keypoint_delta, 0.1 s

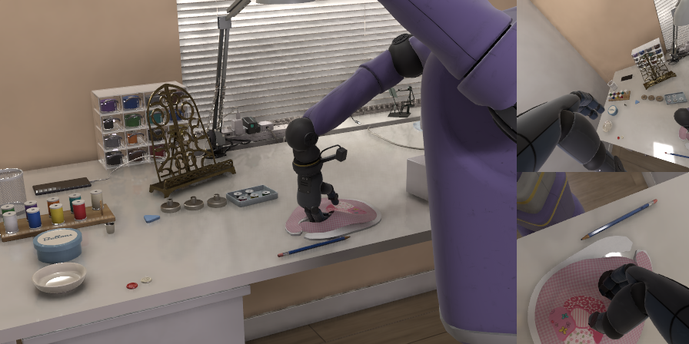R 141 575 1443, 54 63 55, -44 77 -45, 21, tips 17 21 105, 26 57 106, 7 57 106. L 57 50 1206, 0 100 0, 93 0 -36, 83, tips 17 11 104, 26 -92 107, 7 -92 107. Camera 601, -1 32 95, 100 4 0

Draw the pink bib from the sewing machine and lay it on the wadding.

R498500495502496502498503498t500500500i500503501m500504501 L500500500
